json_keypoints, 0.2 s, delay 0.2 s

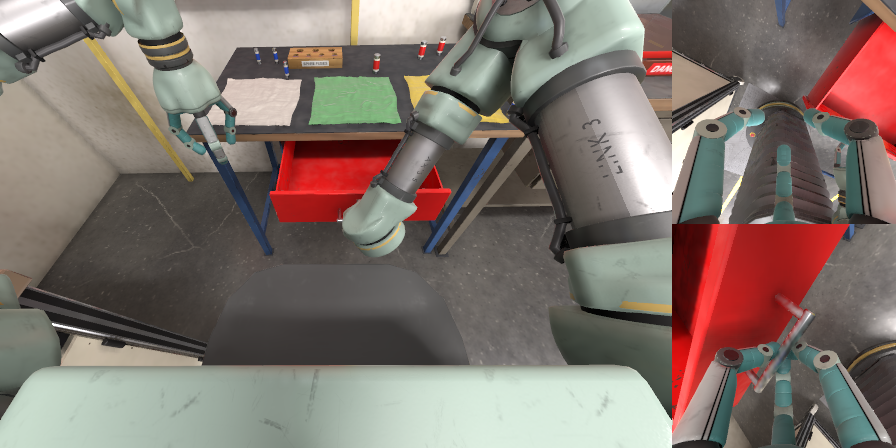R 439 -69 701, 59 0 -81, -81 0 -59, 0, tips 0 -12 145, 5 1 145, -4 1 145. L 488 223 897, 0 0 -100, 87 -50 0, 51, tips 0 34 147, 29 -17 147, -29 -17 147. Base. Head 0 55. Camera 99 -16 1188, 57 1 -82, 0 -100 -1
{"right": {"points": [368.0, -69.4, 797.9, 446.7, -69.0, 706.7, 430.5, -69.0, 695.0], "thumb": [0.0, -12.1, 144.7], "index": [5.0, 1.2, 144.8], "middle": [-4.5, 1.3, 144.8]}, "left": {"points": [487.6, 222.8, 1016.8, 518.7, 205.5, 896.8, 456.7, 241.1, 896.9], "thumb": [0.0, 34.1, 146.7], "index": [29.0, -16.9, 146.5], "middle": [-29.0, -16.9, 146.5]}, "base": [0.0, 0.0, 0.000], "head": [-0.002, 0.961]}

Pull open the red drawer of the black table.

{"right": {"points": [368.2, -69.7, 797.3, 460.8, -69.1, 716.3, 416.9, -69.2, 684.4], "thumb": [0.0, 13.4, 127.3], "index": [-27.1, -15.5, 113.4], "middle": [27.5, -15.9, 113.7]}, "left": {"points": [486.9, 222.9, 1017.2, 518.2, 205.5, 897.2, 456.0, 241.2, 897.2], "thumb": [0.0, 33.8, 146.2], "index": [29.3, -17.0, 146.6], "middle": [-29.3, -17.0, 146.6]}, "base": [0.1, -0.1, 0.000]}
